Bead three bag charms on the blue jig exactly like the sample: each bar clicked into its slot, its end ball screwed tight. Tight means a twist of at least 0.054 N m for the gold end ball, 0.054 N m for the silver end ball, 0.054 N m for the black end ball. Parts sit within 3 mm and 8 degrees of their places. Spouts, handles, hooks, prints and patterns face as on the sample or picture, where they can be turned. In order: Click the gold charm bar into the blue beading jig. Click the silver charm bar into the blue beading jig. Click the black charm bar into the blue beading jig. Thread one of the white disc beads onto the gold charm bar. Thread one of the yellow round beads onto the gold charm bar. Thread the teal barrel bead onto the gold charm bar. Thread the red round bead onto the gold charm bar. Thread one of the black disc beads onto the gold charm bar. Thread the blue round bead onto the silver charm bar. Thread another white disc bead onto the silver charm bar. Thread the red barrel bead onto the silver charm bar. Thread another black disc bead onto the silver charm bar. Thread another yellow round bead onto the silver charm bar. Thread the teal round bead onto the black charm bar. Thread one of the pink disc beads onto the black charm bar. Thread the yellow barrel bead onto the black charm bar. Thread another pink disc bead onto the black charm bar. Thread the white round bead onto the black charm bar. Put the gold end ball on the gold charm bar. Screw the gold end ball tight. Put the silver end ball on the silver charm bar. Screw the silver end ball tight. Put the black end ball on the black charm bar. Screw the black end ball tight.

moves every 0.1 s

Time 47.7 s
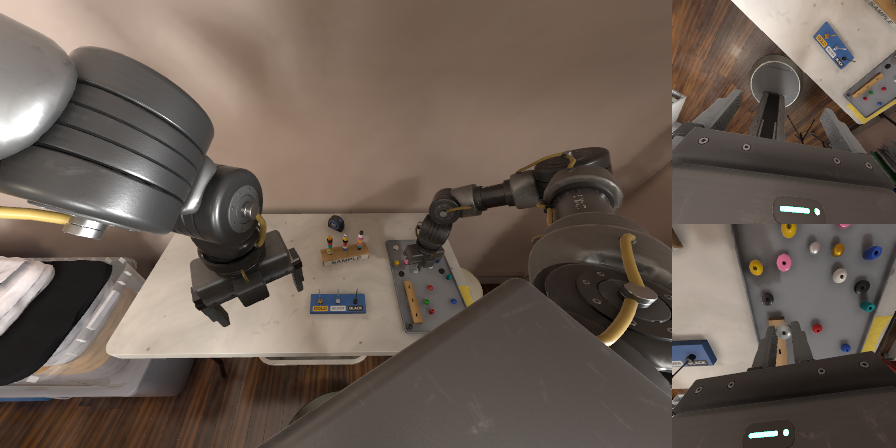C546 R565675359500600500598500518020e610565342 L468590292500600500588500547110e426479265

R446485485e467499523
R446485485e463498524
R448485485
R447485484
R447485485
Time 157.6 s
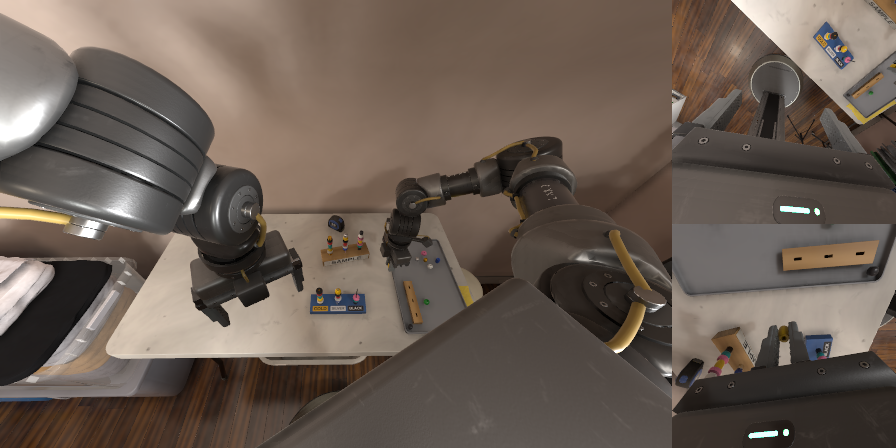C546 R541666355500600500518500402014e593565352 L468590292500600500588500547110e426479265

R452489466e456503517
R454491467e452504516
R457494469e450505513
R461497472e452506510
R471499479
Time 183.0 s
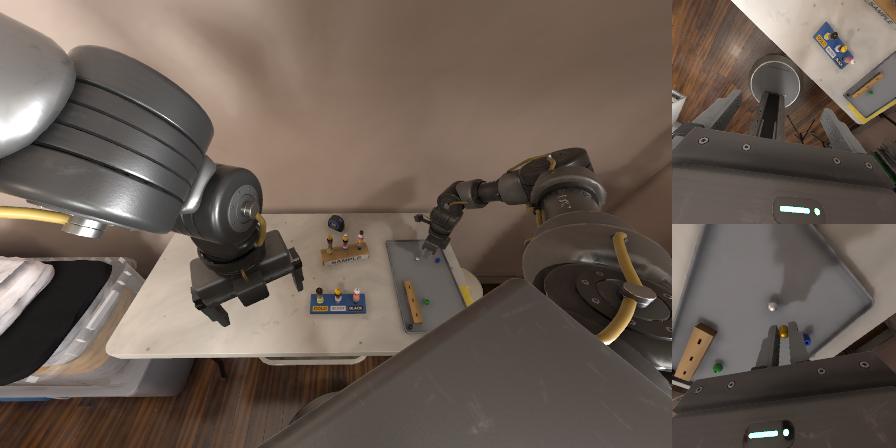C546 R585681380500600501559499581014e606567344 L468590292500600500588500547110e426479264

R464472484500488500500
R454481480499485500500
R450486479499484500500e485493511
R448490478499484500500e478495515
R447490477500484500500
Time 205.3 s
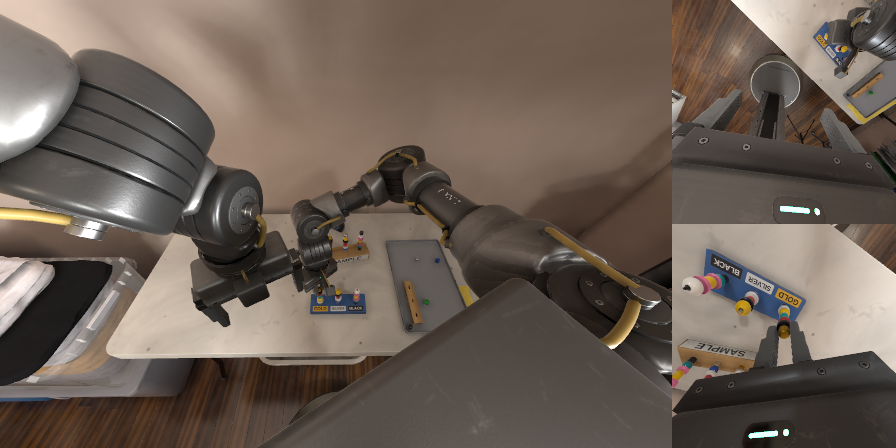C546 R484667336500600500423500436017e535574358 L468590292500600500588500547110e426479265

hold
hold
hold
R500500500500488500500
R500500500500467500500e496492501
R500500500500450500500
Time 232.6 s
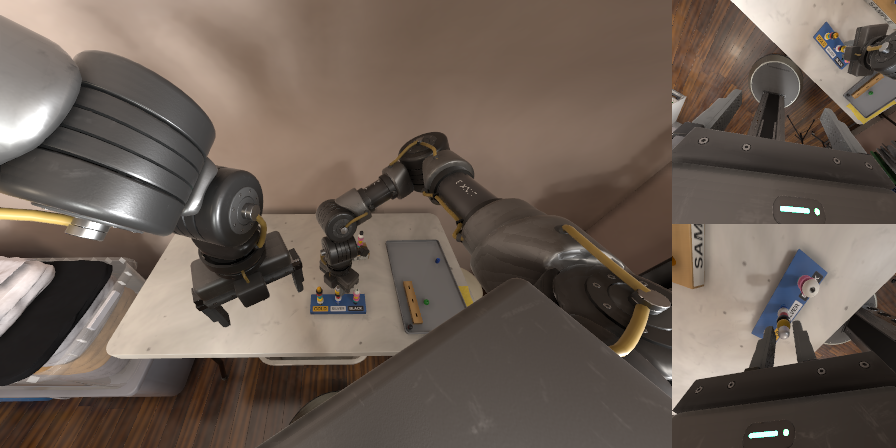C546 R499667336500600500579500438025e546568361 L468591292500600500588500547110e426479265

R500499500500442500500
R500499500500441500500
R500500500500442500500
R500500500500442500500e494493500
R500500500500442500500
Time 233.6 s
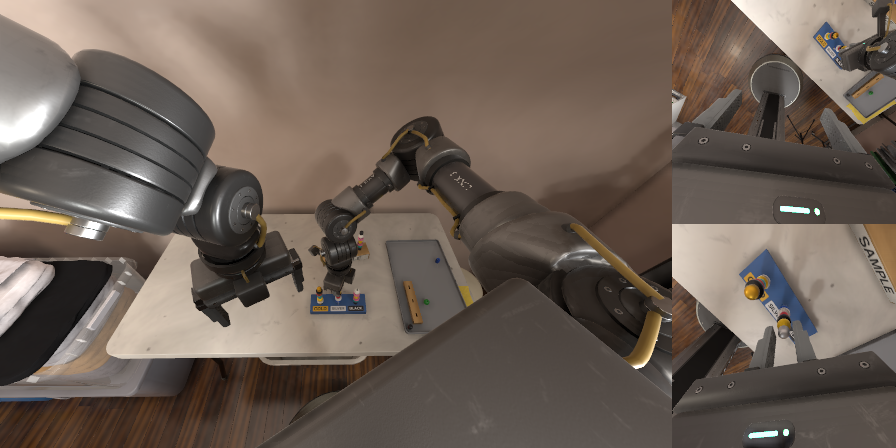C546 R499667336501600500536500593025e541560361 L468590292500600500588500547110e426479265

R500500500500442501500e503502500
R500500500500442500500
R500500500500443500500
R499499500500442500500e501501500
R500500500500442500500
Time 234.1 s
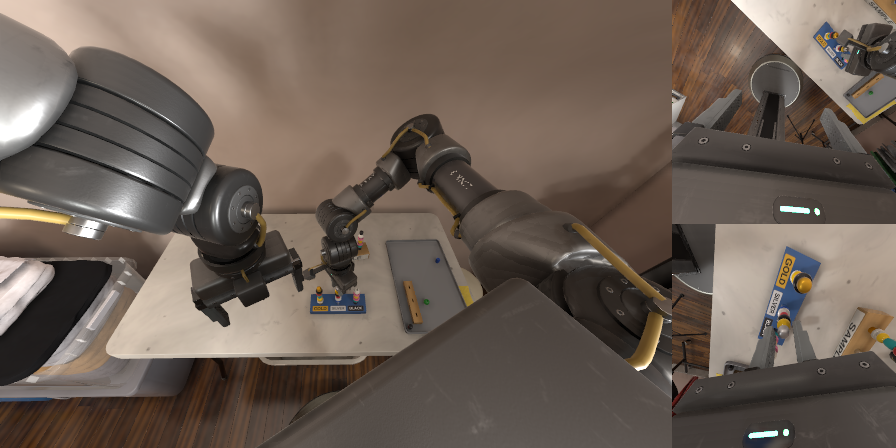C546 R499666336500600500435500576025e541560361 L468590292500600500588500547110e426479265

R500500499500441500500
R500500500500446500500
R500499500500464500500
hold
R500500500500497500500
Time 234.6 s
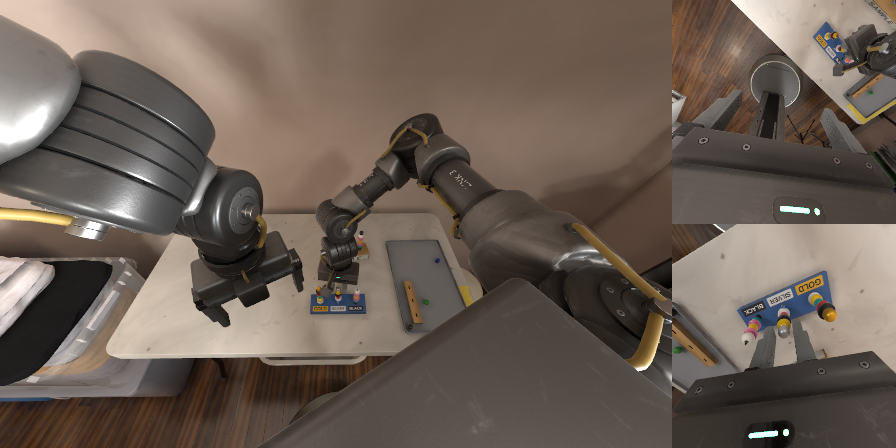C546 R499666336500600500401500515025e541559361 L468591292500600500588500547110e426479265

hold
hold
R500500499500500500475
hold
hold
R500500500
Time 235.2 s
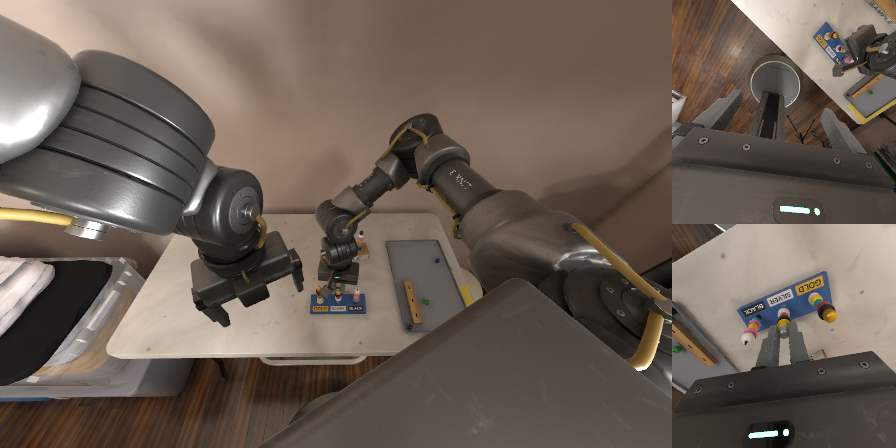C546 R499667336500600500401500514014e541559361 L468591292500600500588500547110e426479265

R500500500500512500500
R500500500500533500500
R500500500500550500500
R500500500500556500500
R500500500500558500500e504506500
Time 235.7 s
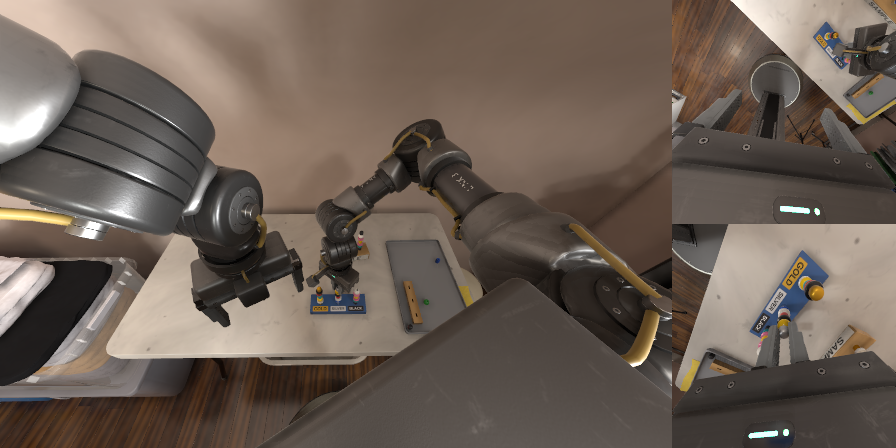C546 R499667336500600500431500572014e543562361 L468590292500600500588500547110e426479265

R500500500500558500500
R500500500500557500500
R500500500500557500500
R500500500500558500500
R500500500500558500500e502506499
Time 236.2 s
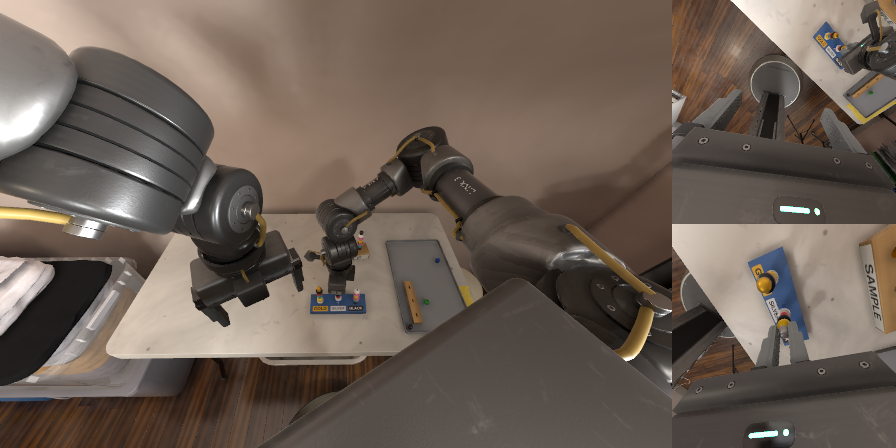C546 R499666336500600500521500598014e545565361 L468590292500600500588500547110e426479265

R500500500500559500500
R500500500500558500500
R500500500500558500500
R500500500500557500500e502506499
R500500500500558500500
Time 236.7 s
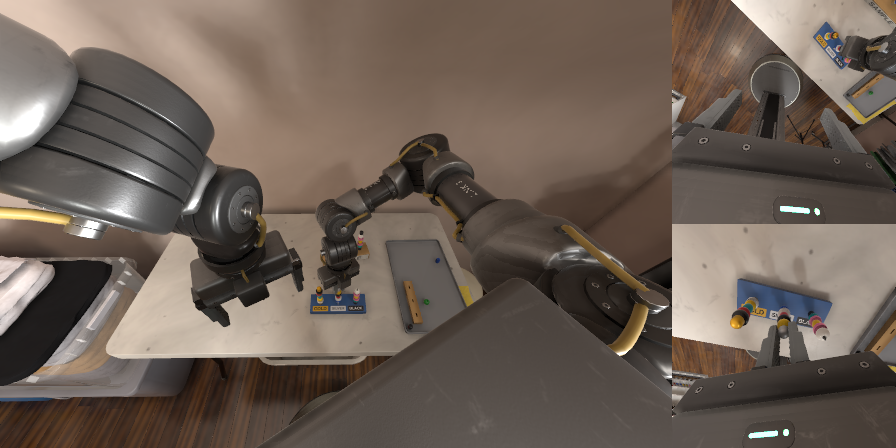C546 R499666336500600500593500537014e547569361 L468590292500600500588500547110e426479265

R500500500500558500500
R500500500500558500500
R500500500500557500500e502505499
R500500500500558501500
R500500500500558501500
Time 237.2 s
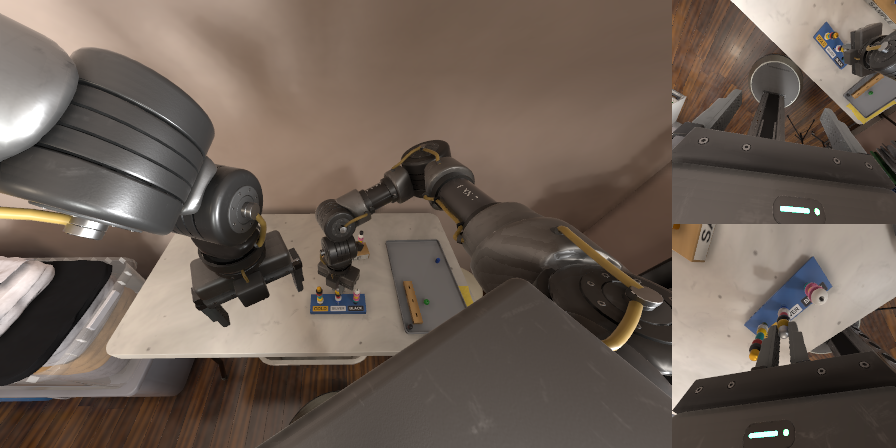C546 R499666336500600500583500444014e548572360 L468590292500600500588500547110e426479265

R500500500500558500500e501501500
R500500500500558500500e496494501
R500500500500558500500
R500500500500559500500
R500500500500558500500e503506499
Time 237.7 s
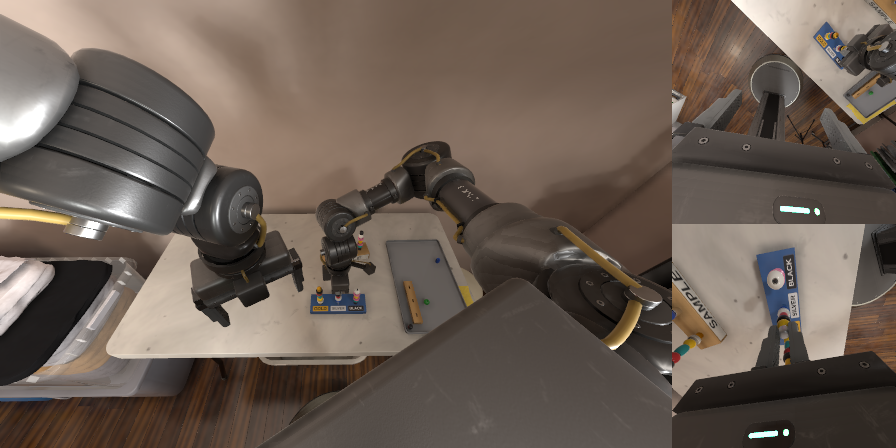C546 R499666336500600500508500400014e549572360 L468590292500600500588500547110e426479265

R500500500500558500500e500500500
R500500500500557500500e498495501
R500501500500557500500
R500500500500546500500e501500500
R500500500500526500500
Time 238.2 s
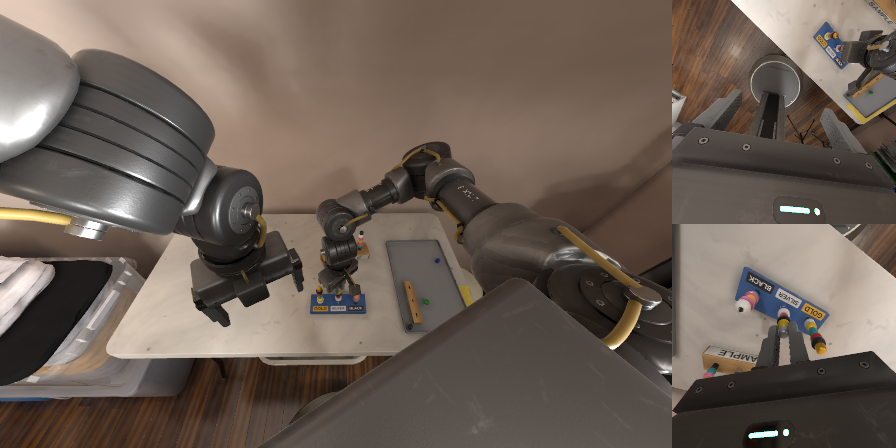C546 R499667336500600500425500434014e549572360 L468590292500600500588500547110e426479265

hold
hold
hold
R500500500501500500511
hold
R500500500500500500500
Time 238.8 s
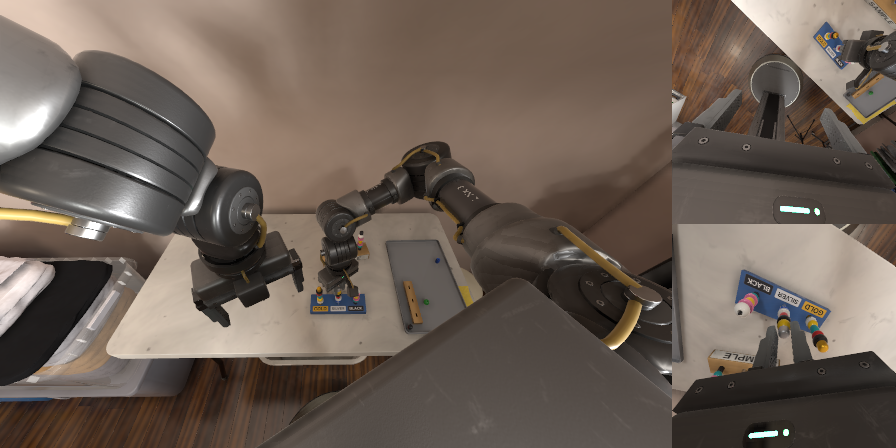C546 R499667336500600500420500439024e548572360 L468591292500600500588500547110e426479265

hold
R500500500
hold
R500500500500488500500
R500500500500468500500
R500500500500450500500
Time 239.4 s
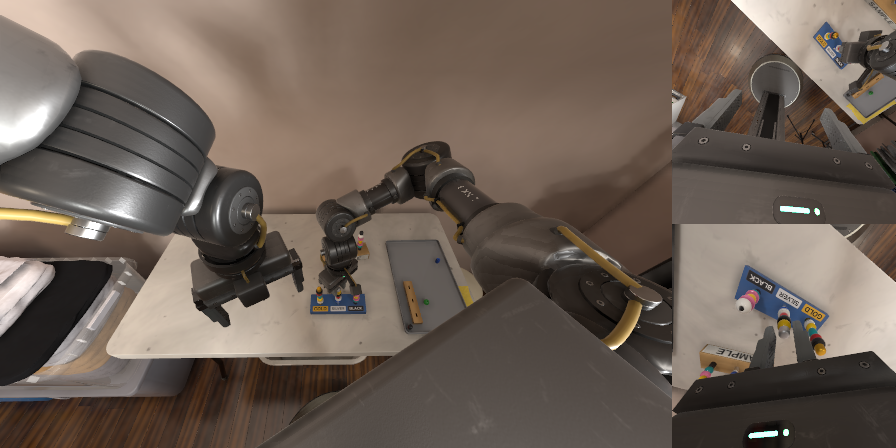C546 R499667336500600500427500432025e548572360 L468591292500600500588500547110e426479265

R500500500500444500500e496491502
R500500500500442500500
R500500500500442500500
R500499499500441500500
R500500499500442500500e495492501
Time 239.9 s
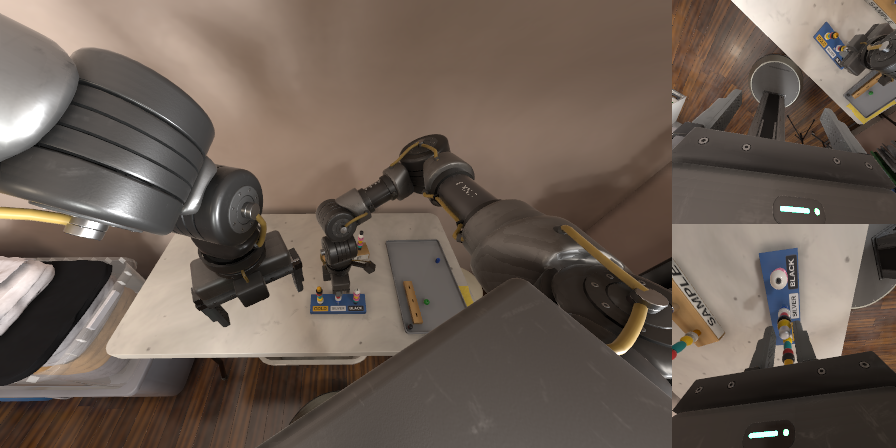C546 R499667336500600500513500401025e547569361 L468590292500600500588500547110e426479265

R500500499500442500500
R500500500500442500500
R500499500500442500500
R500500500500442500500e495491501
R500500500500442500500
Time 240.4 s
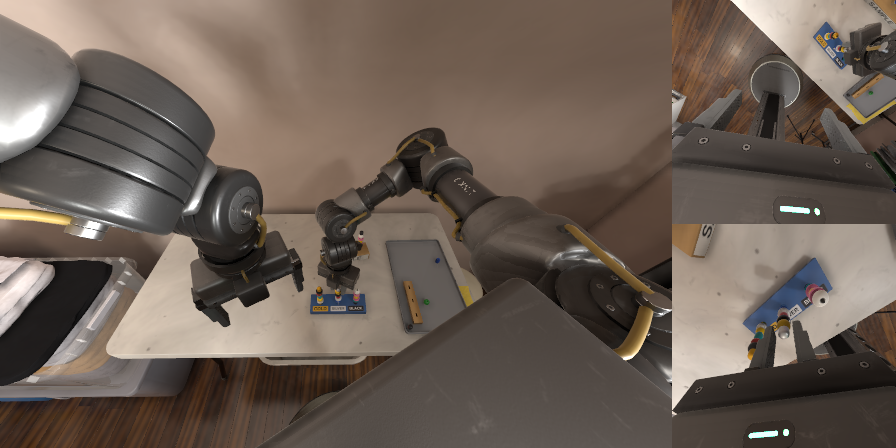C546 R499667336500600500594500465025e544565361 L468590292500600500588500547110e426479265

R499500500500442500500
R500500500500442500500
R500500500500442500500e496492501
R500499500500443500500
R500499499500442501500
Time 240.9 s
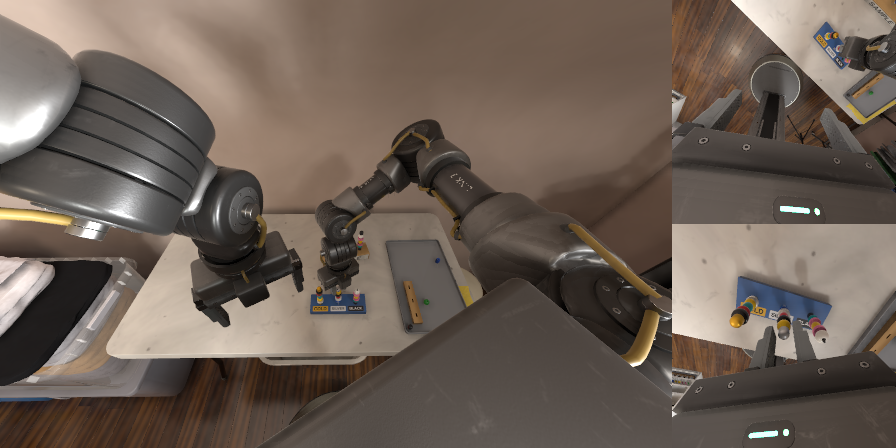C546 R499667336500600500581500558025e542562361 L468590292500600500588500547110e426479265

R500500499500442500500
R500500500500443500500e500500500
R500500501500442500500
R500500500500442500500
R500500500500441500500
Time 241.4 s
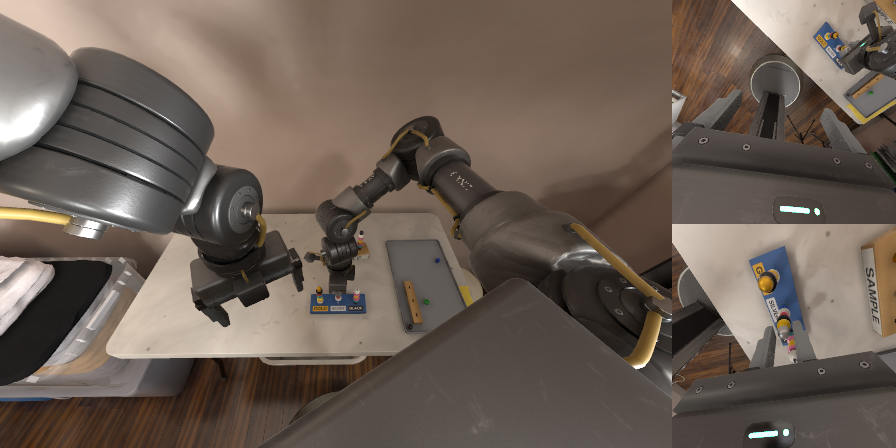C546 R499667336500600500497500600025e541560361 L468590292500600500588500547110e426479265

R500499500500442500500e503503500
R500500500500443500500
R500500500500443500500
R500500500500442500500
R500500500500442500500
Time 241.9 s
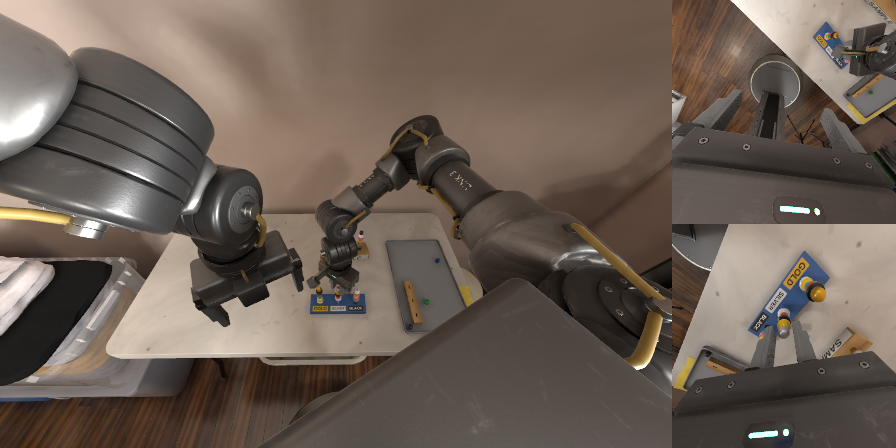C546 R499667336500600500415500553025e541560361 L468590292500600500588500547110e426479265

R500500499500453500500
R500500500500474500500
hold
hold
hold
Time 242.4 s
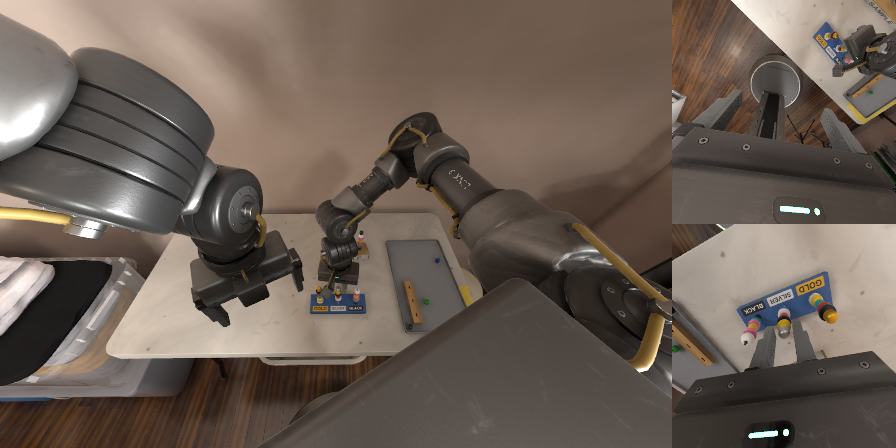C546 R499667336500600500401500513025e540559361 L468590292500600500588500547110e426479265

R500499500500501500475
hold
hold
hold
hold
hold
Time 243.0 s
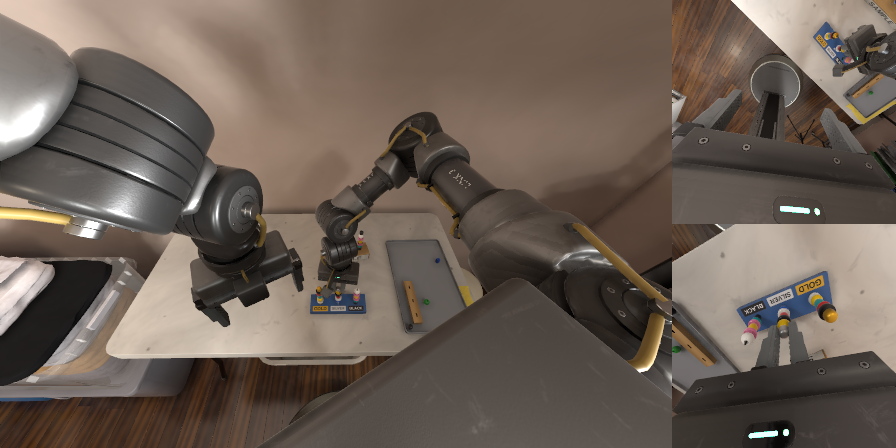C546 R499666336500600500401500514014e540558361 L468590292500600500588500547110e426479265

R500500500500511500500
R500500500500532500500e502503500
R500500500500550500500
R500500499500557500500
R500500500500557500500e503507499
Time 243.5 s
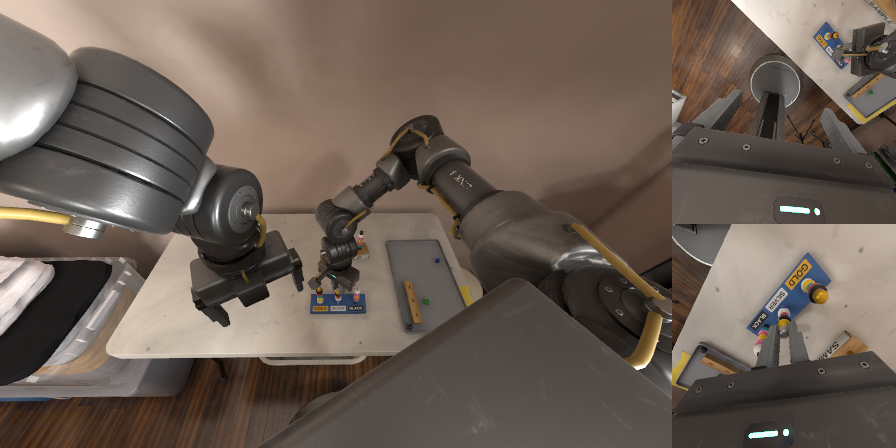C546 R499666336500600500423500564014e541560361 L468590292500600500588500547110e426479265

R500501500500557500500
R500501500500557500500
R500501500500557500500
R500501500500557500500e505507500
R500501500500557500500
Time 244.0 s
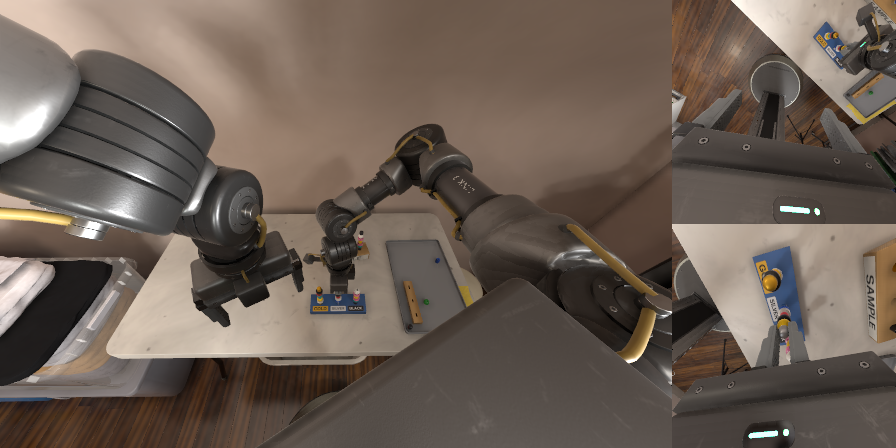C546 R499667336500600499509501600014e544564361 L468590292500600500588500547110e426479265

R500501500501558500500
R500501500501558500500
R500501500500558500500e503506499
R500501500500558500500
R500501500500557500500
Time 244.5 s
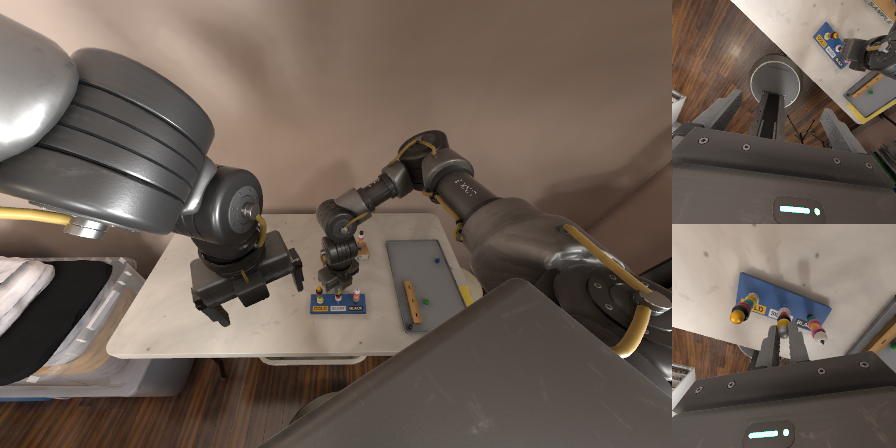C546 R499667336500600500588500548014e546567361 L468590292500600500588500547110e426479265

R500501500500557500500
R500501500500558500500
R500501500500558500500e501505499
R500501500500558500500
R500501500500557500500
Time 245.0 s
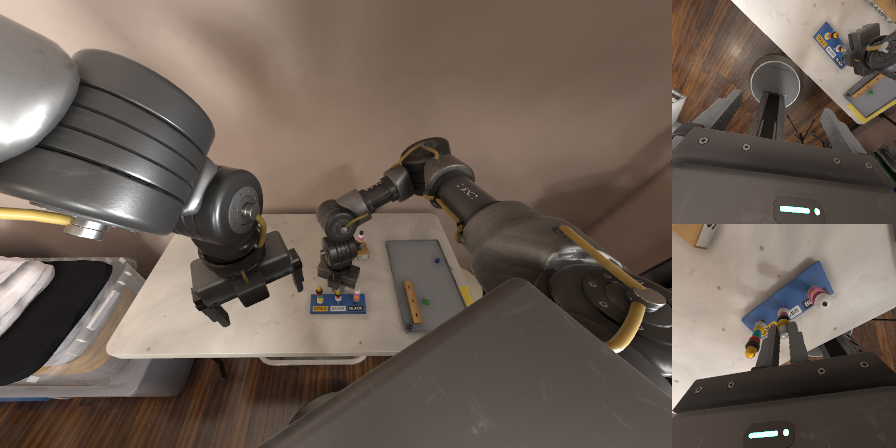C546 R499667336500600500593500463014e548571361 L468590292500600500588500547110e426479265

R500501500500558500500
R500501500500558500500
R500501500500557500500e500501500
R500501500500558500500e497495501
R500501500500546500500
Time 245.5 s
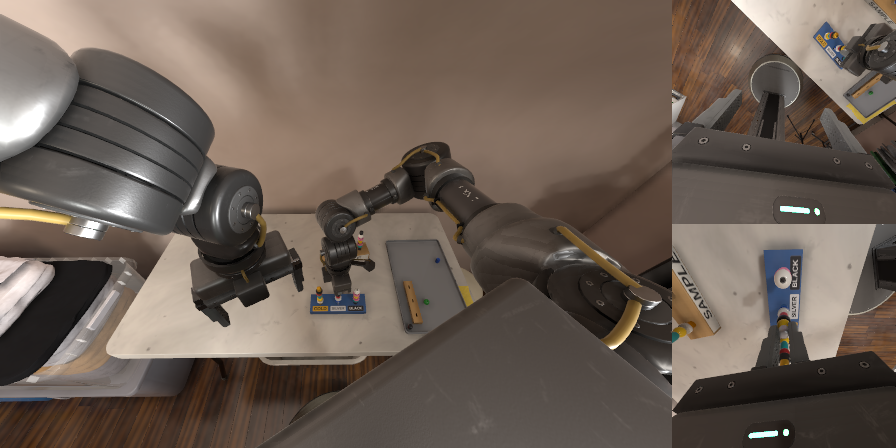C546 R499667336500600500522500402014e548572360 L468590292500600500588500547110e426479265

R500501500500526500500
hold
hold
hold
R501501500500500500512
hold
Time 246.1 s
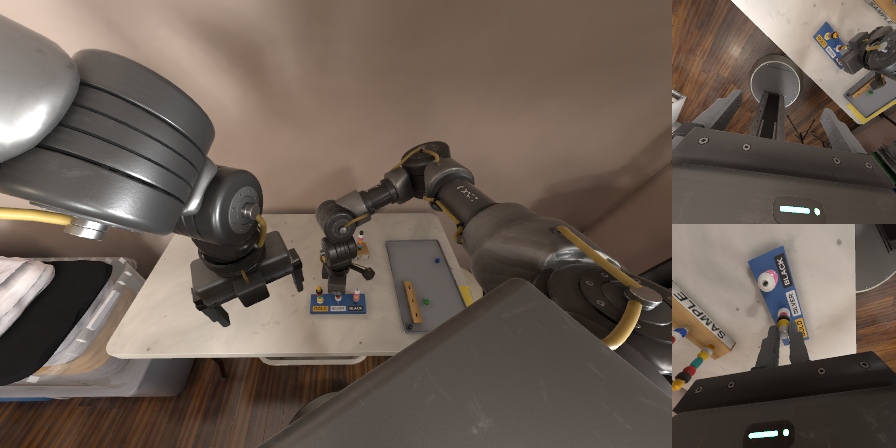C546 R499667336500600500490500400014e548572360 L468590292500600500588500547110e426479265

hold
hold
hold
hold
R500495499
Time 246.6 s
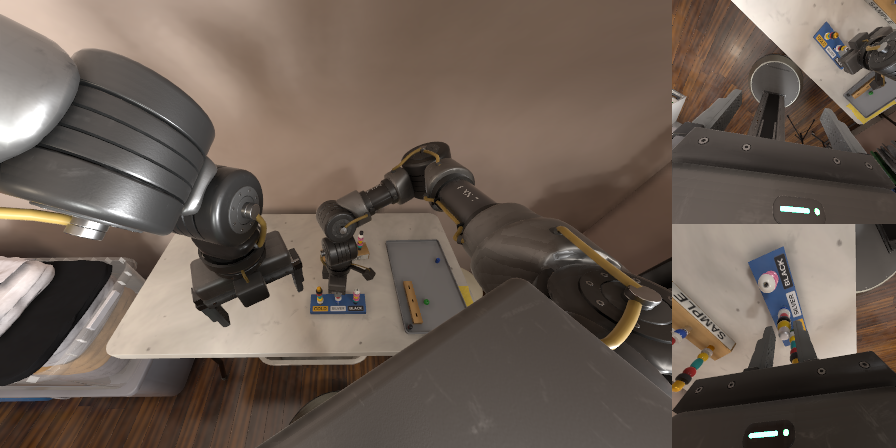C546 R499667336500600500490500400026e548572360 L468590292500600500588500547110e426479265

R501487499
R503482499500497500500
R507483498500491500500e503482503
R511489496499485500500e503479503
R513494495500481500500e505482503
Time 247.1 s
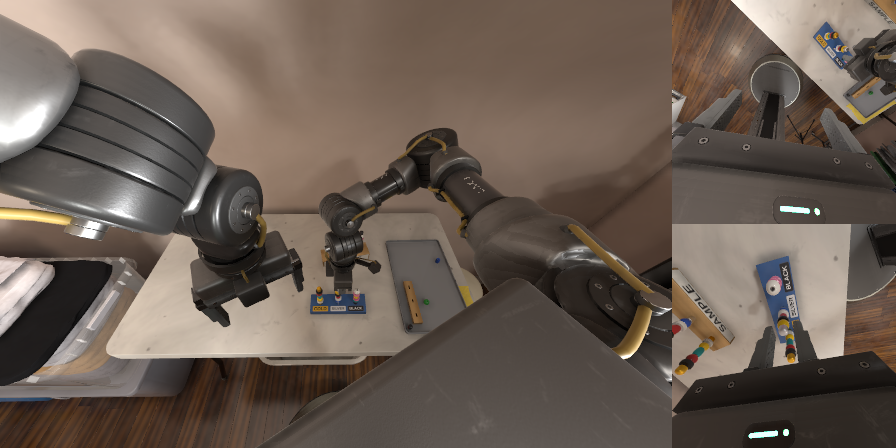C546 R502660335500600500504500400026e550566361 L468590292500600500588500547110e426479265

R514498495500480500500e507491501
R514500495500479500500
R514501495500479500500
R514502495500479500500
R514502495500479500500
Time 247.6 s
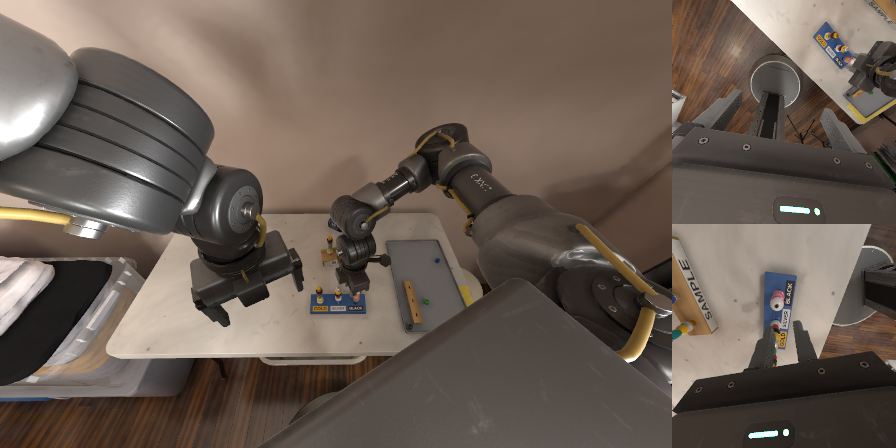C546 R509660333500600500538500408026e554564362 L468590292500600500588500547110e426479265

R514503496500479499500
R514502495500479499500
R514502495500479500500
R514502495500479500500
R514503495500479500500
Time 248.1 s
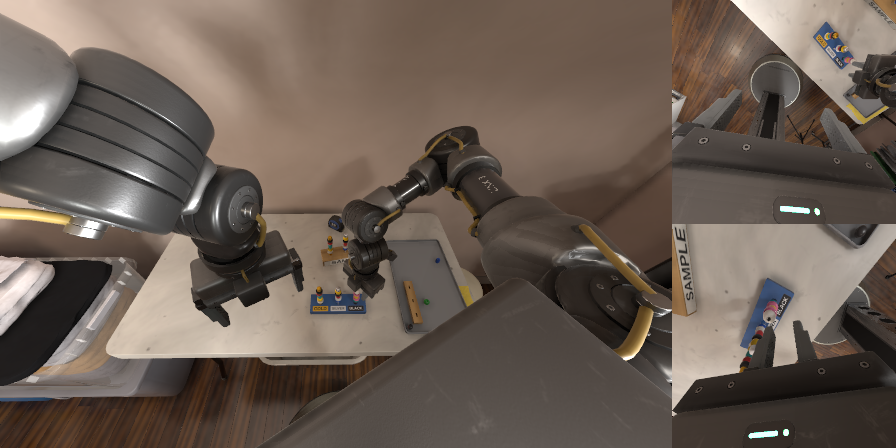C546 R516662330500600500569500428026e560565361 L468590292500600500588500547110e426479265

R514504496500479500500
R514505496500479500500
R513505495500479500500
R513505495500479500500
R513506495500479500500
